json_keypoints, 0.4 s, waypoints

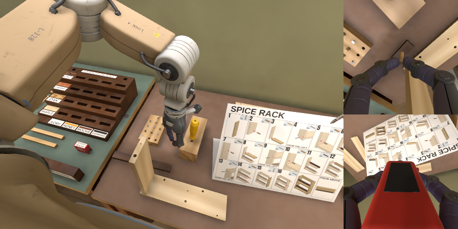R 449 -147 468, 25 0 -97, 10 99 3, 34, tips 0 -26 145, 0 25 146. L 357 200 163, -1 4 -100, -51 -86 -3, 3, tips 0 11 146, 0 -9 146. Base. Camera 87 42 643, 57 35 -74, 52 -86 0
{"right": {"points": [418.8, -147.7, 584.2, 445.9, -174.2, 467.1, 451.4, -120.1, 468.8], "thumb": [0.0, -26.3, 144.6], "index": [0.0, 24.7, 145.5]}, "left": {"points": [357.9, 195.5, 283.2, 351.3, 190.0, 162.9, 363.0, 209.8, 163.6], "thumb": [0.0, 10.5, 145.8], "index": [0.0, -9.1, 146.2]}, "base": [0.0, 0.0, 0.000]}

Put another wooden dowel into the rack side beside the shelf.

{"right": {"points": [418.5, -149.4, 584.8, 446.3, -168.6, 468.0, 450.4, -128.8, 469.2], "thumb": [0.0, 13.3, 124.4], "index": [0.0, -27.1, 110.7]}, "left": {"points": [306.6, 164.0, 238.5, 300.4, 159.2, 118.4, 310.5, 176.4, 118.8], "thumb": [0.0, 4.9, 143.3], "index": [0.0, -0.4, 142.4]}, "base": [0.1, 0.2, 0.000]}
